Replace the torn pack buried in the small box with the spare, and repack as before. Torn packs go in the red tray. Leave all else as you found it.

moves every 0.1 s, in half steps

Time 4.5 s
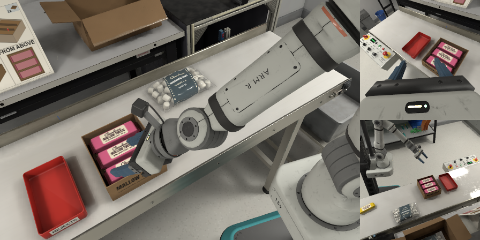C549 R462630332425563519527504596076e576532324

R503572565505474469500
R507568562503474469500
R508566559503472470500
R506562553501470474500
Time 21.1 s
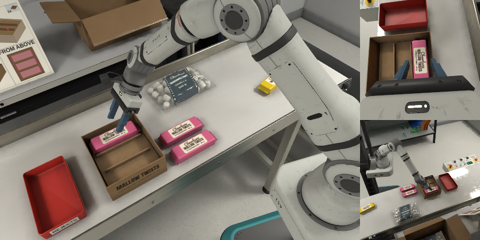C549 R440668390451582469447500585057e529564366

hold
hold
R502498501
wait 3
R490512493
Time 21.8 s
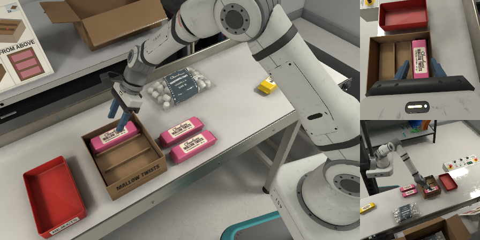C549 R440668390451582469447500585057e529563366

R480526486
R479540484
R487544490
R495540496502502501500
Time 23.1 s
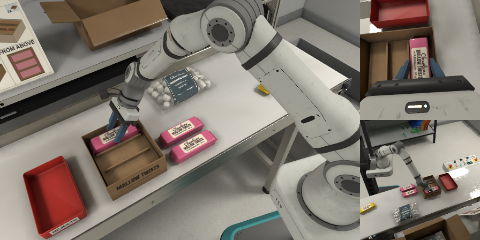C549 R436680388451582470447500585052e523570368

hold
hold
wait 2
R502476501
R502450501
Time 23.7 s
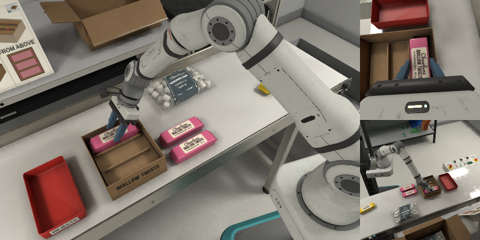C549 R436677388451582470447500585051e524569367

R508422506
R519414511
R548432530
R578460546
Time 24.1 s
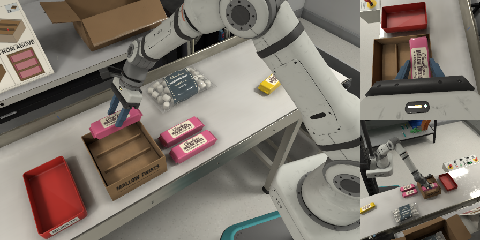C549 R443662392451582470447500585051e531561365

R593486556
R596498559
R597506557
R596510559
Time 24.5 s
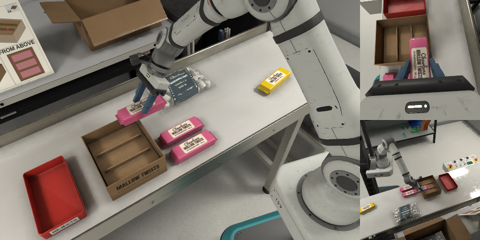C549 R460662402451582470447500585051e542556370

R592520558
R588534553
R572556544
R553570533
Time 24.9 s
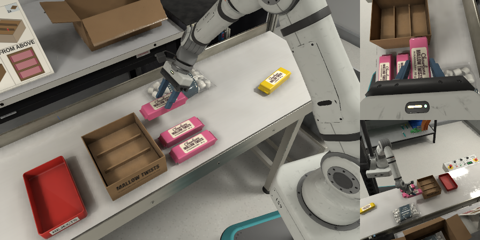C549 R479671414451582469447500585051e548557378

R529568518
R514552508
R504526500
hold
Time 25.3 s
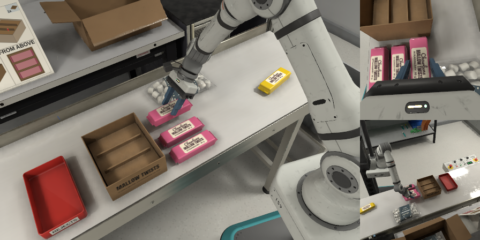C549 R482680416451582470447500585051e547562383

hold
R500498500
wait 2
R500522500
R502542501
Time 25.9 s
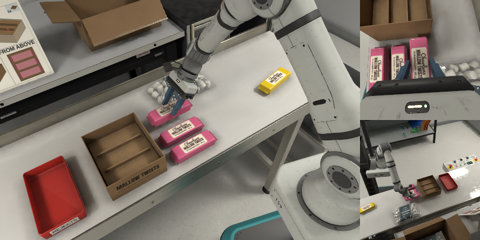C549 R482681416451582470447500585051e547563384

R502550501
R502538501
R500524500
R500512500500500500514
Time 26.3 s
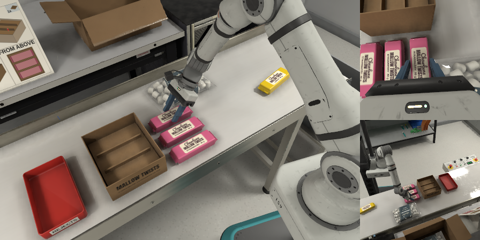C549 R482689416451582470447500585051e544568387

R500504500500500500506
hold
hold
hold
hold
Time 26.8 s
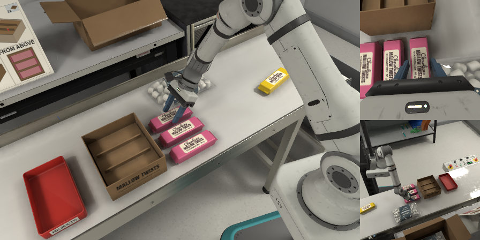C549 R482690416451582470447500585057e544568388

R501476498
R499448497
R490420489
R477410474
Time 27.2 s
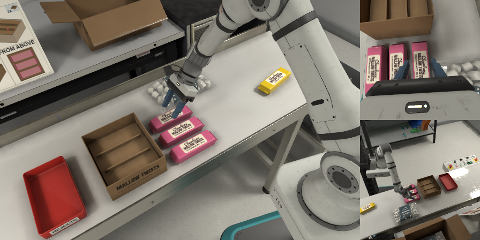C549 R482681415451582470447500585057e546563383

R459418450499498502500
R445436433498498504531
R433460421496500505500
R427474414496500505500
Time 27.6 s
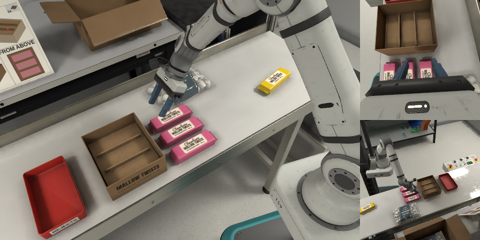C549 R471667402450581469447500585065e545555372

R426484411496500505500
R426488411498500505500
R429494415498500505500
R436500423498500505500
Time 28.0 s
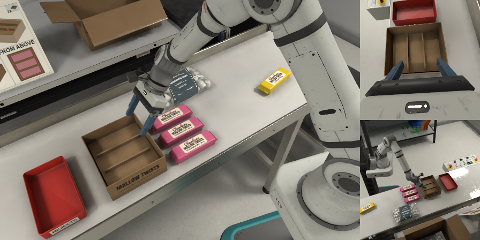C549 R456665384447578467447500585088e539554363

R453512444
R472522465498498504500
R487518485
hold
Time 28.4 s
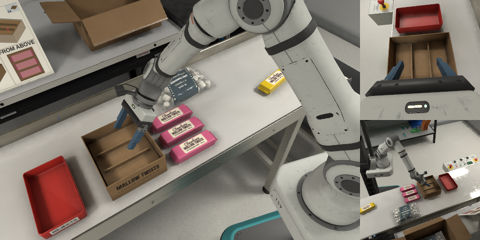C549 R449668376446577466446500584088e534556361

hold
hold
hold
R488518492500502500500
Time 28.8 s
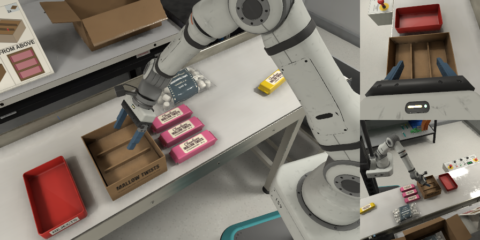C549 R449668376446577466446500584088e534556361

R478538486
R476560485
R484566491
R495556498
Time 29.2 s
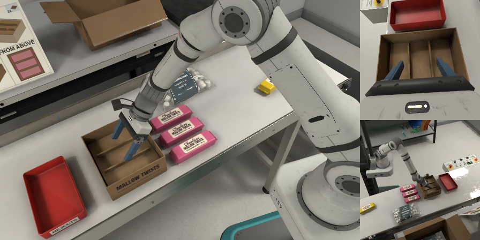C549 R444680373446577466447500585088e528562362

R498542499
R500524500
R500510500
R500502500
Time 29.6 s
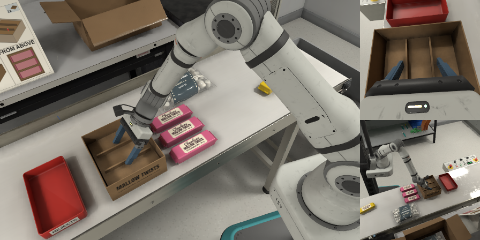C549 R444685373446577466447500585088e525566364

hold
R500500500500500500481
hold
hold
hold
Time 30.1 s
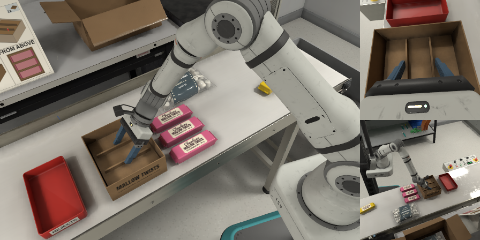C549 R444685373446577466447500585075e525566364

hold
hold
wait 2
R502476501
R502450501
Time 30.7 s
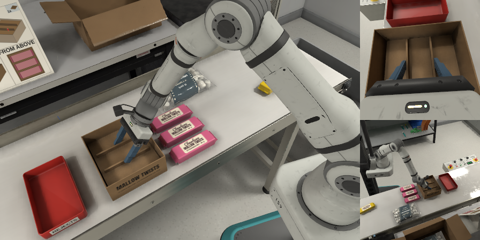C549 R444683373446577466447500585073e525565363

R500426500
R504420502
R525426513
R553442529
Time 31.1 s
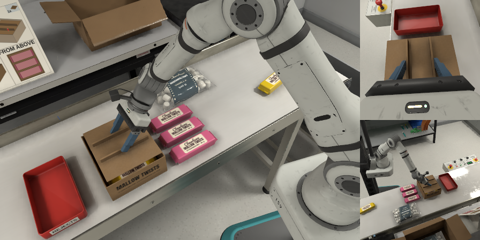C549 R446668374446577466447499585073e533556360

R579468543
R593490551
R600504555498500499500
R601506557
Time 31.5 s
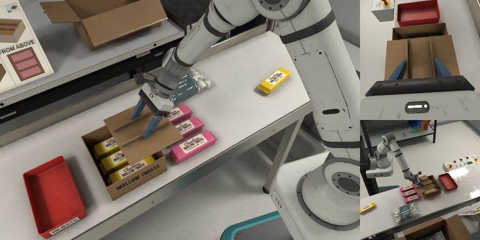C549 R464664384445576466447500585073e544551363

R602512555
R600518555
R591532550
R579546543
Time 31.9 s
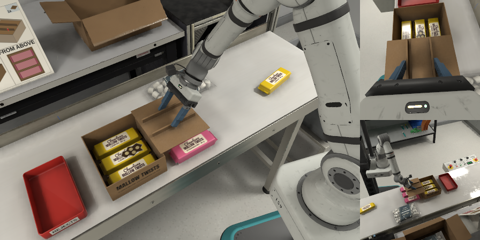C549 R485668395445576466447500585073e553550371

R553552529
R528546515
R508526506
R502510501
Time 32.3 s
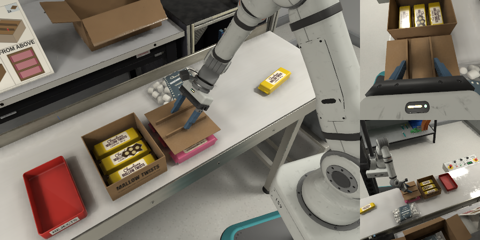C549 R492677399446577466447500585073e553554377

hold
hold
hold
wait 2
R500516500
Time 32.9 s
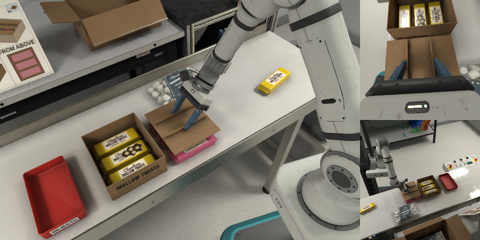C549 R492677399446577466447500585073e553554377

R498532499
R498540499
R500534500
R502522501
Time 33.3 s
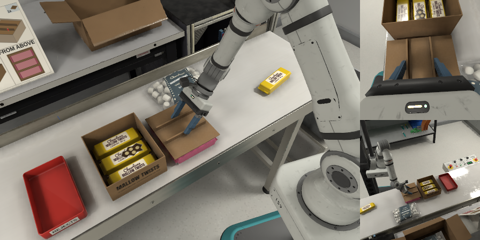C549 R492684399446577466447500585073e550559381

R500510500500500500514
R500502500500500500509
hold
R500500500
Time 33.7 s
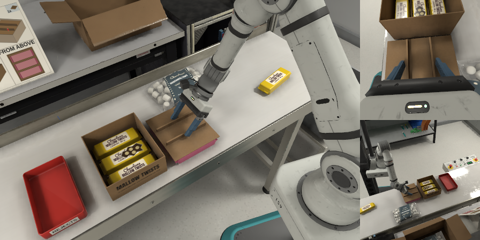C549 R492685399446577466447500585082e550559382

hold
hold
hold
R500478500
R498454499
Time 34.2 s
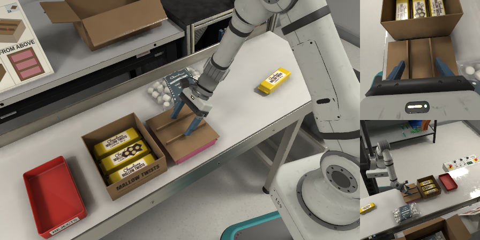C549 R492683399446577466447500585082e550559381

R486430492
R466422482501500498500
R442434469502500496500
R422452458502500495475
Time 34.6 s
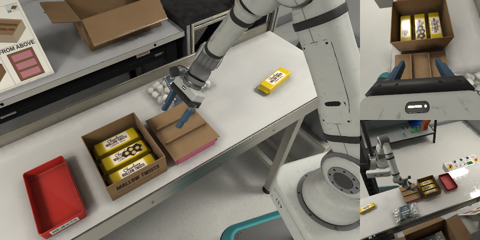C549 R483669395447578467447500585082e552551371

R412470451502500495500
R408480451503500497500
R407486449503500497500
R406490451503500497500
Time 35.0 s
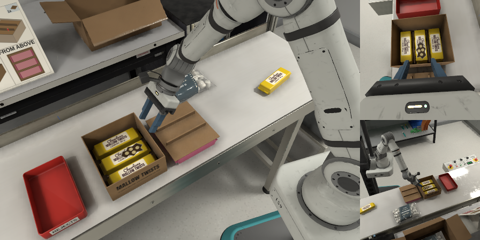C549 R464665384450580468447500585057e545550363

R410496452502500496500
R421504457502500496500
R442514469
R466522482
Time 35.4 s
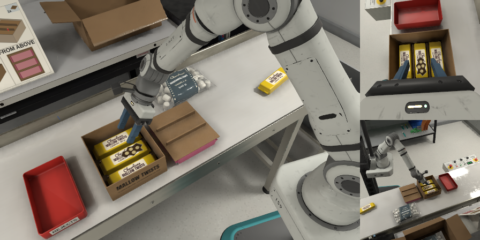C549 R450666376452582469447500585057e536554359

R485516493500500500500
R496506498
hold
hold
hold
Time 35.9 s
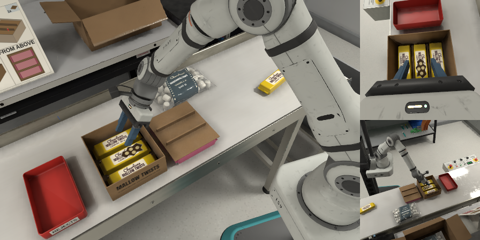C549 R449668376452582469447500585057e534555359

hold
R495518498
R488538492
R482558487
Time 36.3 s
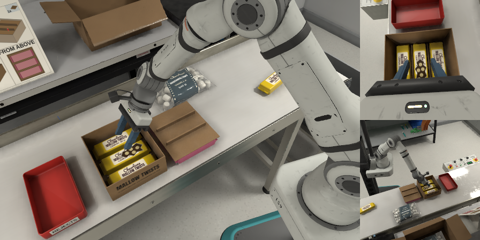C549 R447673375452582469447500585057e532557359

R482566487500502500500
R487566490
R495560496
R500546500
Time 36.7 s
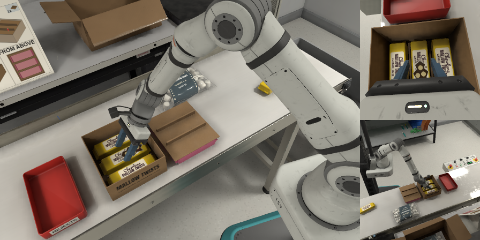C549 R445686373452582470447500585057e525565362

R502534501
R500520500
R500510500
hold
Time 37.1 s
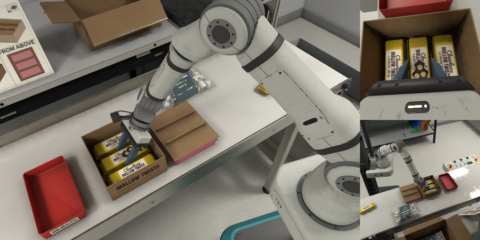C549 R445690373451582470447500585057e522568363

hold
R500500500500500500491
hold
hold
hold
